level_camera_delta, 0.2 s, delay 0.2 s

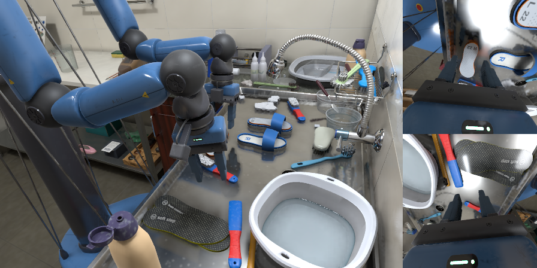R -16 367 410, 12 99 3, -99 12 12, 41. L 20 422 702, -9 98 -18, 89 0 -45, 56. Base. Camera 478, -5 55 84, 100 10 0

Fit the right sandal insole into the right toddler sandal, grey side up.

R500500500500500500500 L500534500500500500500 B500500500
